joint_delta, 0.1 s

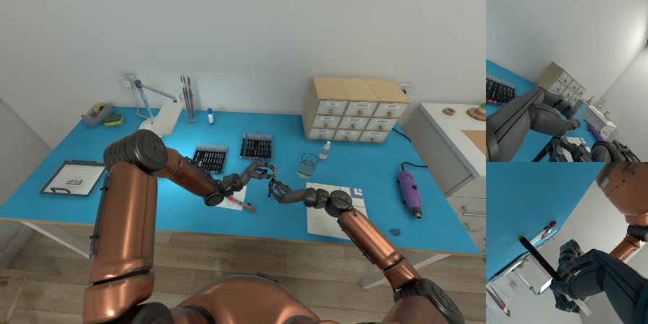R joints 74 105 76 103 143 -45 3, 484 -68 850, 75 66 0, -66 75 -1, 6, tips 12 28 105, 19 47 105, 5 47 105, -8 36 46. L joints 10 67 6 104 -72 -71 86, 494 -62 903, -17 -98 8, -98 16 -9, 6, tips 13 -28 105, 20 -48 105, 6 -46 105, -9 -37 47. Torso joints 73. Camera 58 6 1459, 65 5 -76, 8 -100 0

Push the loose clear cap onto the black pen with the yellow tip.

R500500500499500500500494t502511497i499495498m500496498r500500500 L504516497489495496497494t500488496i499504498m499506497r500500500
